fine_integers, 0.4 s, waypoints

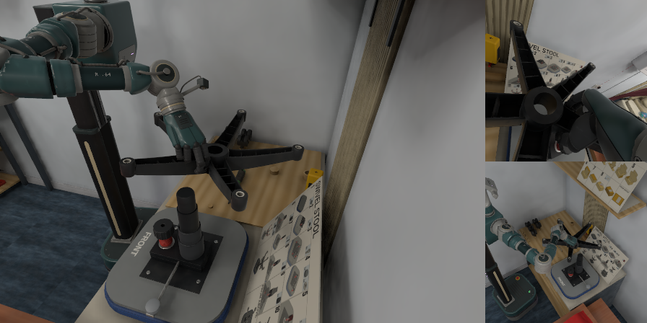R 439 -403 1032, 1 2 -100, 66 -75 0, 36, tips 14 20 125, 23 71 126, 5 70 125, -10 43 56, -22 42 51. Base. Camera 592 -955 1429, -5 82 -57, 100 7 2
43883,-40330,103156,-29317,-10984,-273,3600,1428,1986,12460,2340,7141,12567,526,7032,12549,-1042,4302,5611,-2188,4154,5076,0,0,0

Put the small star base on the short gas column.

41363,-54374,109543,-26489,-15880,-1720,2128,1693,6111,10862,2148,4994,11878,525,5229,11821,-1032,4325,5532,-2145,4155,5072,6,16,2
